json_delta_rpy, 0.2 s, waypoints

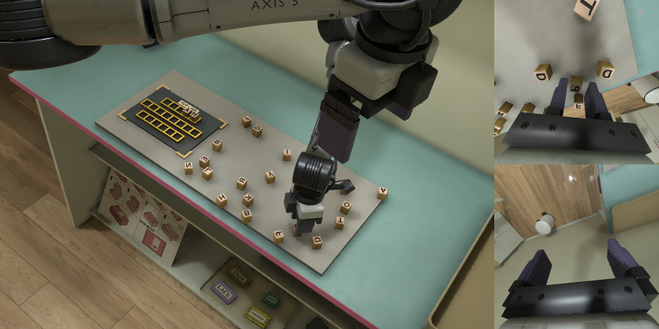R 607 6 688, 0 0 -100, 0 100 0, 94. L 382 257 62, 0 0 -100, 84 -55 0, 31. Base. Camera 825 -394 1082, -47 48 -74, 67 74 6

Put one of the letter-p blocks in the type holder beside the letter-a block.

{"right": {"position": {"x": -0.1, "y": 0.3, "z": -0.4}}, "left": {"position": {"x": 0.0, "y": 0.0, "z": -20.0}, "rotation": {"roll": 0.0, "pitch": 0.0, "yaw": 0.3}}, "base": {"forward": 0.6, "left": -0.1, "turn_left": 0.0}}
